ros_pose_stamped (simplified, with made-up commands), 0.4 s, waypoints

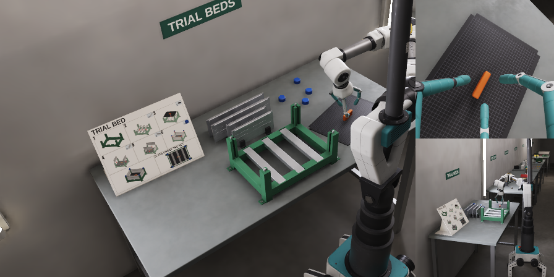R 362 -298 71, 8 -41 -91, -99 -11 -3, 56, tips 0 -34 199, 30 17 199, -30 17 199. Base. Camera -549 1071 1368, 63 -42 -66, -65 -75 -14
pose: {position: {x: 0.3623, y: -0.2983, z: 0.0712}, orientation: {x: 0.725, y: -0.654, z: 0.172, w: 0.131}}
gripper: {position: 0.0558}
thumb: {thumb_x: 0.0000, thumb_y: -0.0342, thumb_z: 0.1990}
index: {index_x: 0.0298, index_y: 0.0172, index_z: 0.1994}
middle: {middle_x: -0.0299, middle_y: 0.0168, middle_z: 0.1994}
base: {forward: 0.0000, left: 0.0000, turn_left: 0.000}

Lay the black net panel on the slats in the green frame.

pose: {position: {x: 0.3617, y: -0.3071, z: 0.0431}, orientation: {x: 0.722, y: -0.658, z: 0.173, w: 0.129}}
gripper: {position: 0.0345}
thumb: {thumb_x: 0.0000, thumb_y: -0.0232, thumb_z: 0.1990}
index: {index_x: 0.0194, index_y: 0.0110, index_z: 0.1994}
middle: {middle_x: -0.0195, middle_y: 0.0111, middle_z: 0.1994}
base: {forward: 0.0000, left: 0.0001, turn_left: 0.000}
